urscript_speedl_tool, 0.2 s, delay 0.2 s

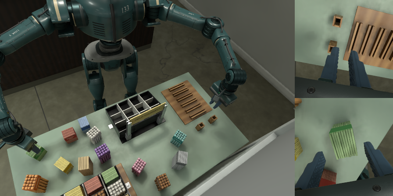R -432 843 253, 0 100 0, -92 0 40, 65. L 405 727 460, -1 100 0, -51 0 86, 18. Base. Camera 957, 9 83 54, 99 -10 0

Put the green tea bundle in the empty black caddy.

speedl(in_tool([0.000, 0.000, 0.000, 0.00, 0.00, 0.00]), a=5) # right
rq_move(103) # right
speedl(in_tool([0.000, 0.000, 0.000, 0.00, 0.00, 0.00]), a=5) # left
rq_move(214) # left
set_base([0.000, 0.000, 0.00])
